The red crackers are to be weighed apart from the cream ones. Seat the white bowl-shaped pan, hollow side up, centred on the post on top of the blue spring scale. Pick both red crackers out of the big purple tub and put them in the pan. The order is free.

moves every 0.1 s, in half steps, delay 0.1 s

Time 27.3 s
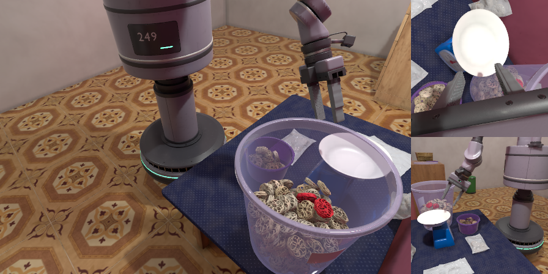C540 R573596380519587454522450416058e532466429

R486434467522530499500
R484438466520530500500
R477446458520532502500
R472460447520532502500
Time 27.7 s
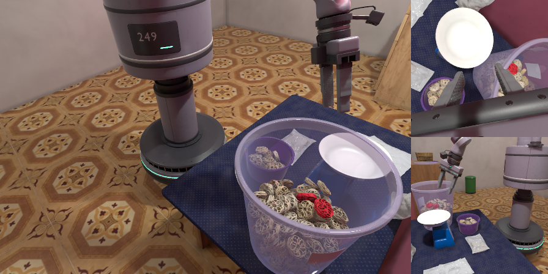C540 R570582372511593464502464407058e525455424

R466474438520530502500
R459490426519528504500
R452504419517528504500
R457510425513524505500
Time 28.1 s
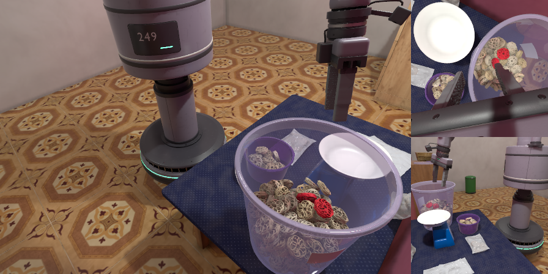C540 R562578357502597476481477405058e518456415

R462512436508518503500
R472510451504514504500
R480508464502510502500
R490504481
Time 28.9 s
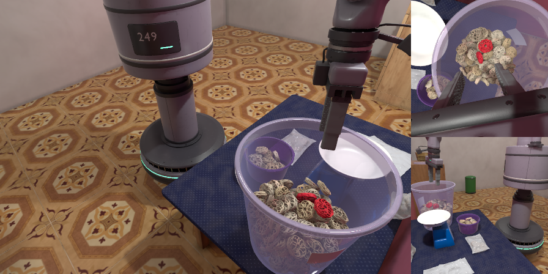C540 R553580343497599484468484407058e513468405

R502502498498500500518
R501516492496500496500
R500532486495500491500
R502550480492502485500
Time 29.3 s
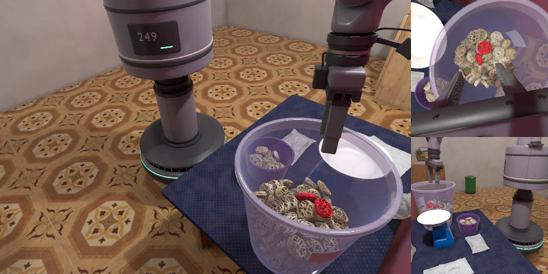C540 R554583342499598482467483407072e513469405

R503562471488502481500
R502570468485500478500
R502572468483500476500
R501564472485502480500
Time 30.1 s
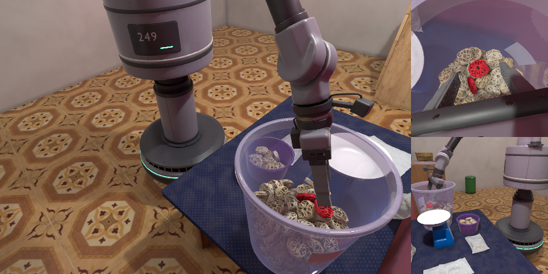C540 R554607331523592467461477411076e507487399

R500504498
hold
R500500500498500500500
hold
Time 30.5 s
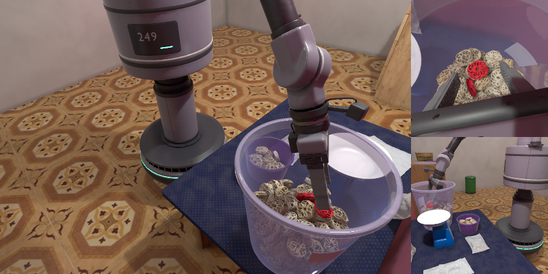C540 R554608331524591466460477411076e507488399

hold
R502512500502504498482
R502526498504508496500
R504532496502510496500
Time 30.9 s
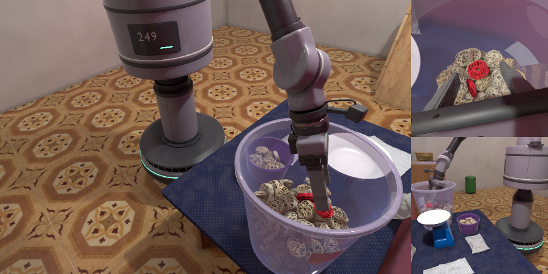C540 R555610331524591466458478412076e507489399

R504532496502508496500
R505528493502506498500
R505526491
R507524491
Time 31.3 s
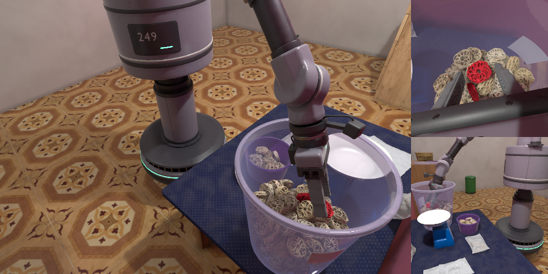C540 R556617329524591466453480414058e506499400

R507522491
R503514494
hold
hold
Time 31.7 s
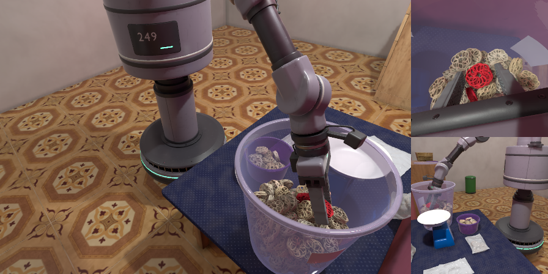C540 R556621328524591466453480414058e505508402

hold
R502500500498500500496
hold
hold
hold
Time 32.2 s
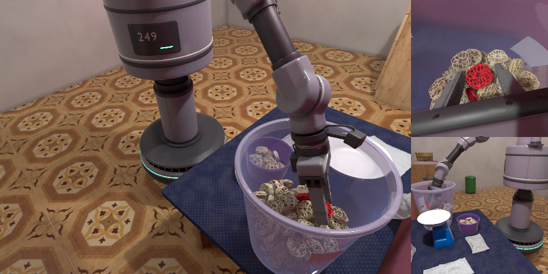C540 R557621328524591465453479414054e505508402

R500500500500500500496
hold
R498500500500500500496
hold
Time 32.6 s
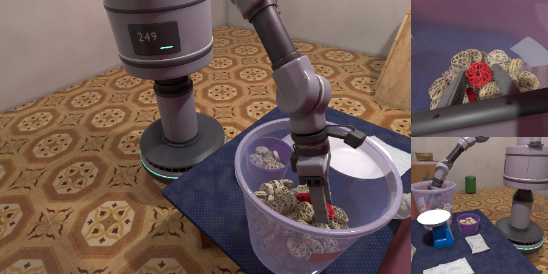C540 R557621328524591465453479414050e505508402

R500500500502500500496
hold
R500490500500500500496
R498470502
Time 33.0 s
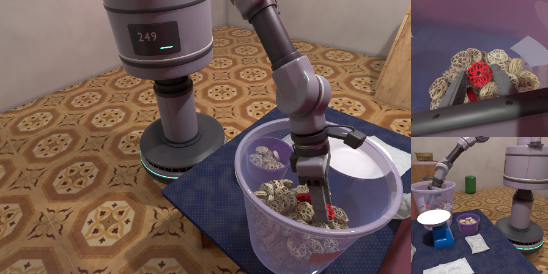C540 R556621328524591466453480414047e505508402

R497456506500500500500
R495446507
R495448507
R497458506
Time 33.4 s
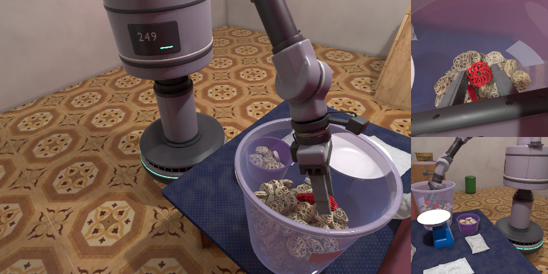C540 R556612329525590465453479414046e507494400

R498472502
hold
R500498500
hold
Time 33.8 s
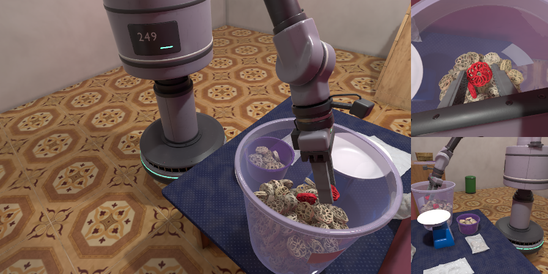C540 R555606330524591465453480414046e507487399

hold
R503482510
R509462521
R512442535500500502500
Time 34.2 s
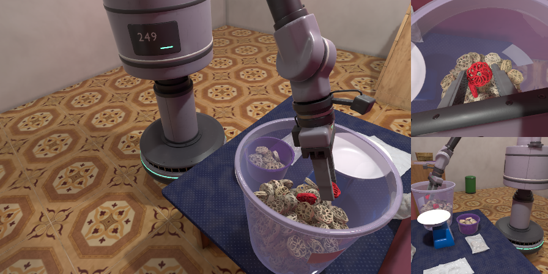C540 R556603331524590465453479414046e507485399

R515428543
R520420548502502504500
R524420553
R535430560503502506500
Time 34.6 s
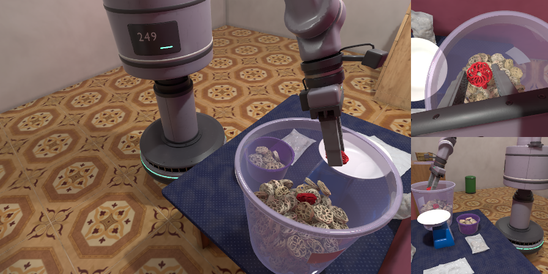C540 R560587340523591464452479415046e511467404

R546444569
R559466574501502506500
R567490575501502506500
R567518569501502506500
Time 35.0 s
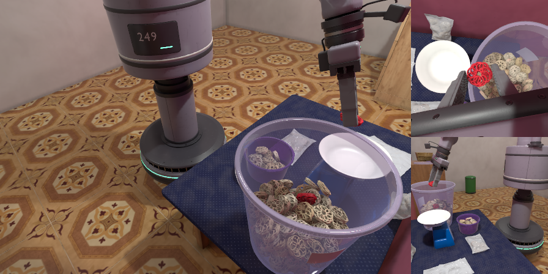C540 R571577355520591465452477415046e517455414

R558546562
R542572545500500504500
R526590531
R516596520500500502500
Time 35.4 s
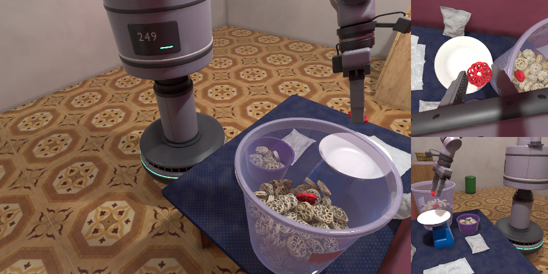C540 R582591368515593465452476415046e528469422

R512592515
R507582507
R504570504500500498500
R504558500
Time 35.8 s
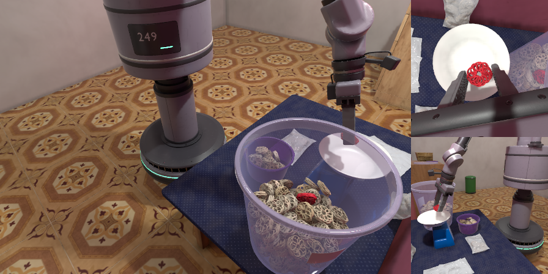C540 R584607370514593465452476416046e530483423

R504552498
R504546496
R501536494
R501520494
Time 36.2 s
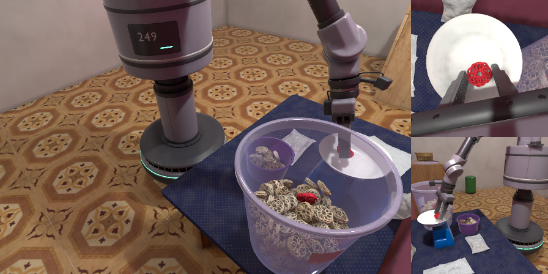C540 R585618370514593466452476416046e529496423

hold
R500502500
hold
R500500500500500502510
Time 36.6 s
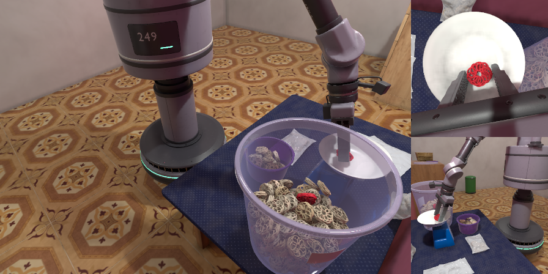C540 R585620369515593465452476416046e528499423

hold
R500500500500500500500
hold
hold
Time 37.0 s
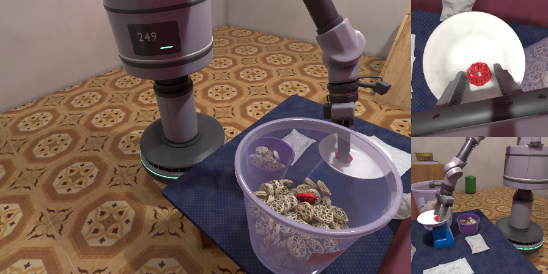C540 R585620369514593465452476416057e528500423

hold
hold
hold
R498478502
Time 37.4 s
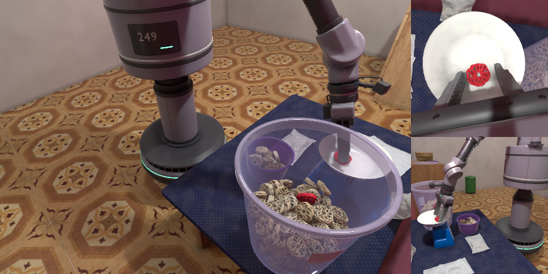C540 R585620369514593465452476416056e528499423

R496454504500504500500
R494440503505524495500
R492440501511544491500
R490448497515560488500
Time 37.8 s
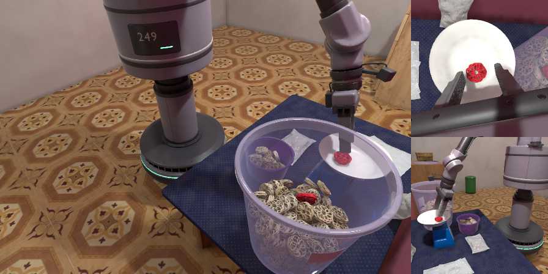C540 R584610370513593466442479421056e530490423

R489456495519568488500
R491462495519570488500
R491464493519572488500
R491464493518572486500
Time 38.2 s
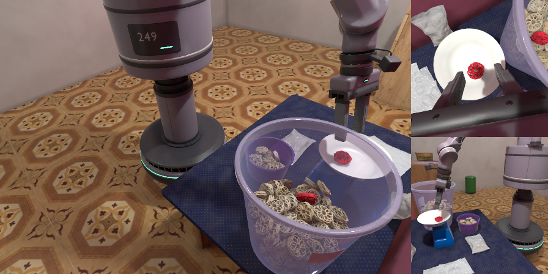C540 R582601369507596473409495458056e529482421

R493462495518570486500
R491462495518570486500
R493464495518570486500
R493464495519570488500
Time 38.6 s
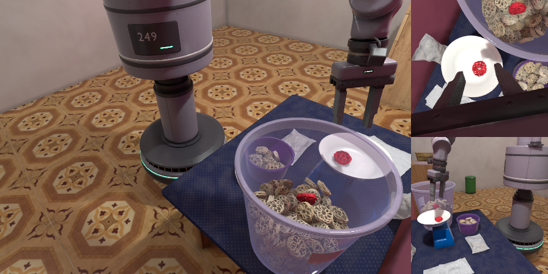C540 R580592367506598483401508511056e526477418

R493464493519570488500
R493464495518570486500
R491466495518570486500
R487470493519572490500
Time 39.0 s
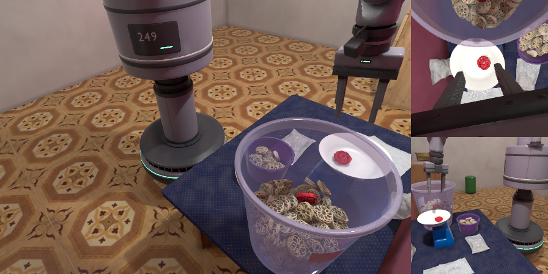C540 R578584366510599493427512567056e522470414

R479476492519572492500
R471484491518572496500
R467490492520572498500
R461498493520570500500
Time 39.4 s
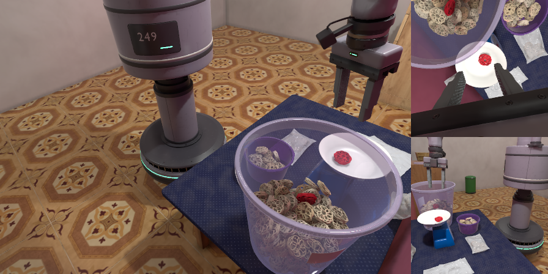C540 R574580365513599500468504595056e519467411

R457500491520568502500
R459502493519562504500
R465502494517552504500
R475502495512540503500
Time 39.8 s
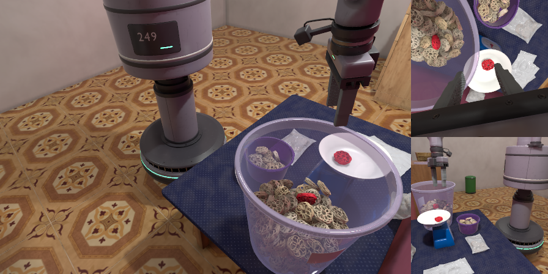C540 R565580363514599508517490598056e514466407

R483500496508528501500
R490500497504514502500
hold
hold
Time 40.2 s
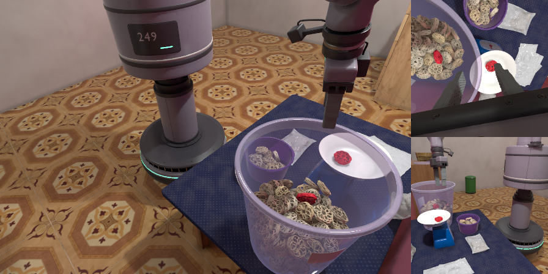C540 R562580362514598511534485593056e511465404

hold
R496506484498500498500
R490512463496500498500
R483518444494502499500
R480524430492502499500
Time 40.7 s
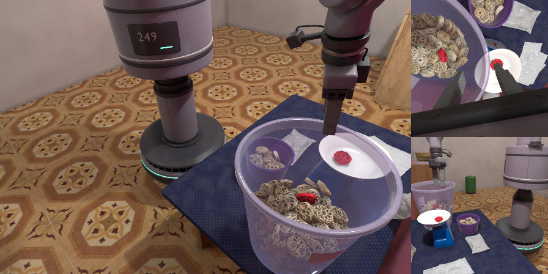C540 R560582357515598509534486593056e510468403

R477536424488502497500
R473550425484504498500
R473564441481506496500
R475574459479506496500
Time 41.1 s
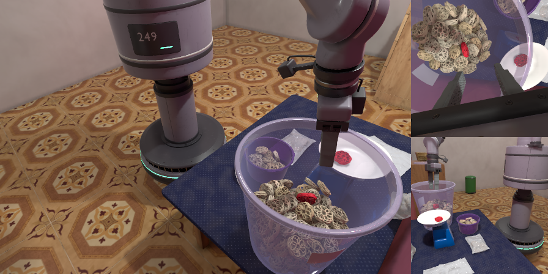C540 R555591341516599500536494593056e506481398

R480570480479504496500
R485560494483504496500
R488546499488502497500
R492534501490502499500
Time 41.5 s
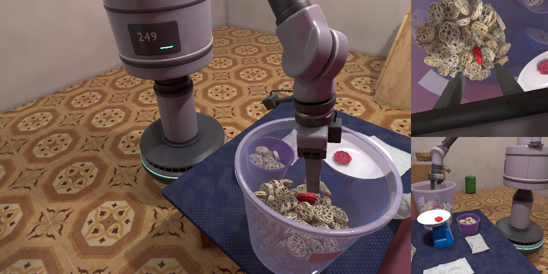C540 R550605338518598488539504592056e504487397

R496518502
hold
hold
hold
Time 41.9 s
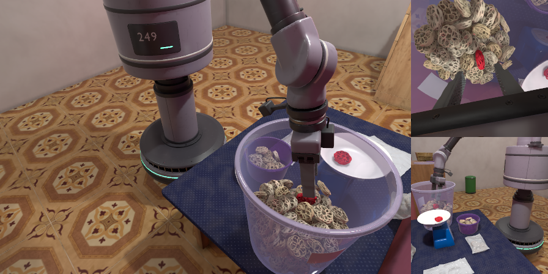C540 R550608338519597485540507591056e505488398

R498512502495498505468
R495526505493496507500
R496534502493494507500
R500534498495496505500
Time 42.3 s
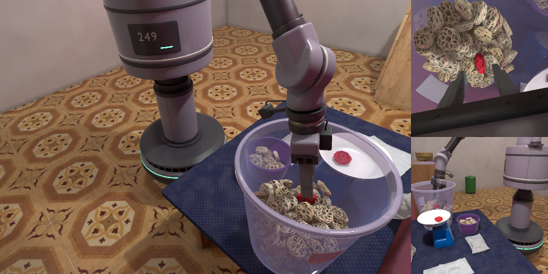C540 R549612338516597482538511592038e506490398

R502534496
R503530494
R502518496
R500506500498500500500
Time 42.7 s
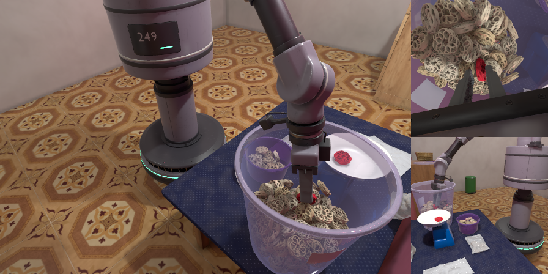C540 R549619338514597481536513592024e506499400

hold
hold
R500500500500500500496
hold
hold
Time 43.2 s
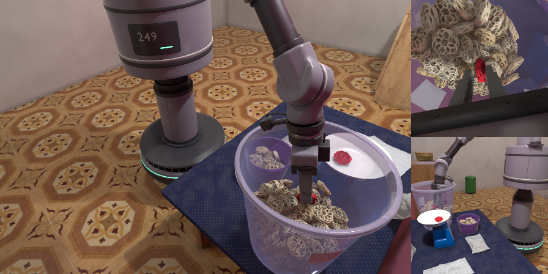C540 R549619338514597480536514592024e506500400

R500502500500500500496
hold
R500500500500500500496
hold
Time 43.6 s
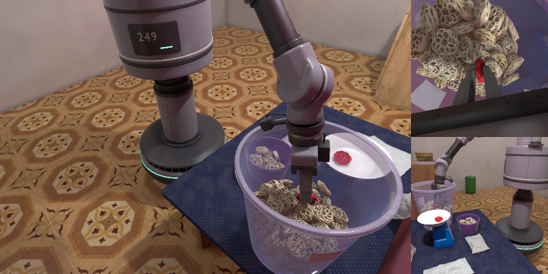C540 R549619338514597480536514592017e506500400

R500500500500500500496
hold
hold
R500496500500500500497
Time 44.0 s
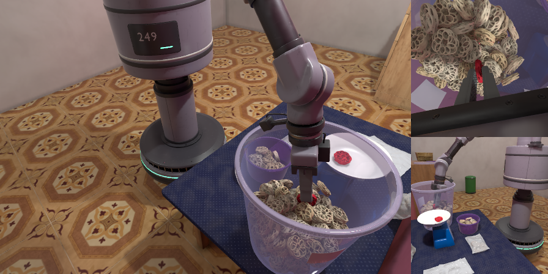C540 R549619338514597480536514592013e506500400

R500480500
R498464500
R498450502
R498444504
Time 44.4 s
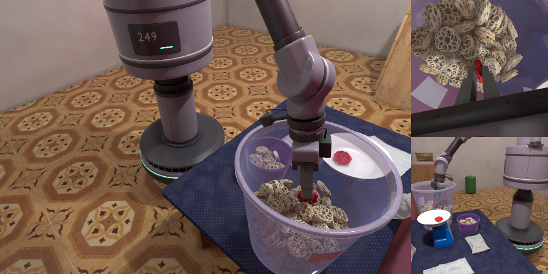C540 R549615338514597480536514592013e506494399

R498452504
R498466502
R498482500
hold
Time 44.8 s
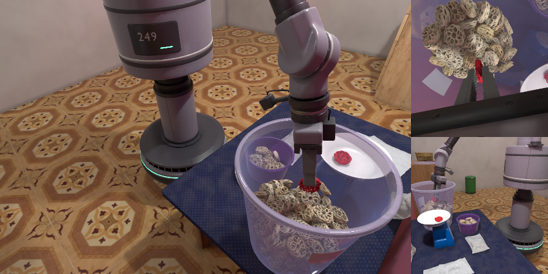C540 R549604338514597479536514592013e507482399

hold
R500500502
hold
R502496500
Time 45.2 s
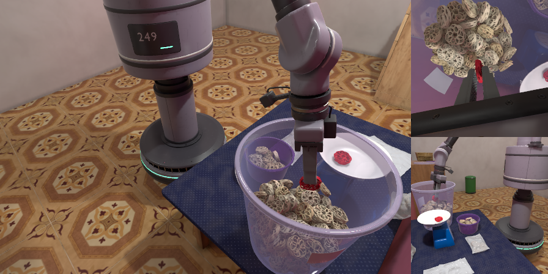C540 R549604338514597480536514592013e507482399

R504478502
R511456505
R517432508502500500500
R522416512
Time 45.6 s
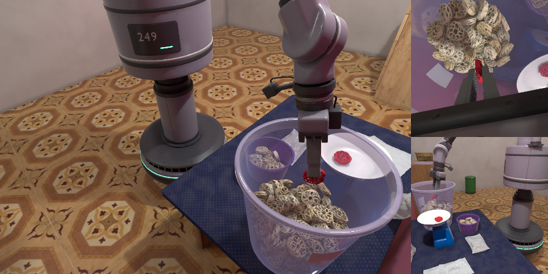C540 R550597339514597480536514592013e507477399

R528408517502500500500
R539408526502498498500
R555424540
R567446556504500498500
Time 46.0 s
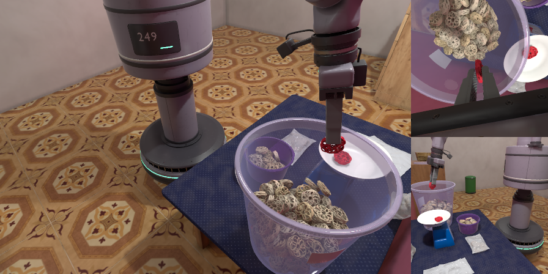C540 R559576345516597480536513592013e510459406

R574472566
R579494569504498498500
R577520569
R570542566502498498500
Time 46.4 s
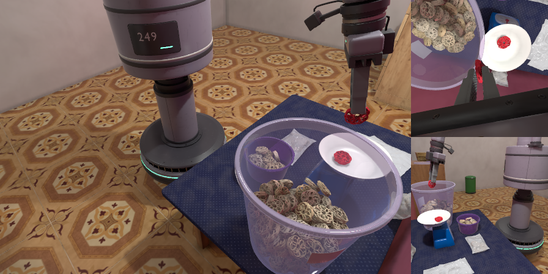C540 R574573358517597482536511593013e516457412

R559564557502500496500
R550580546502500496500
R539588538502498496500
R532590534502498496500
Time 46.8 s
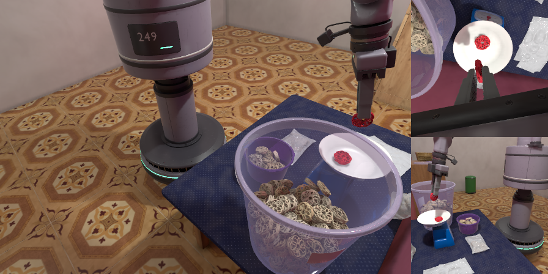C540 R586588370518597483536509593013e525468417

R525582525
R520570516500500496497
R513560507
R508554503
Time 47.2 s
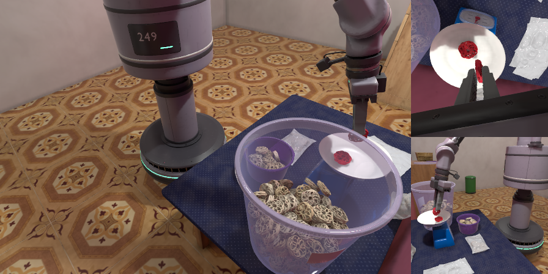C540 R591606375520597484536508593013e528488420

R506548499
R504540498
R502524498
hold
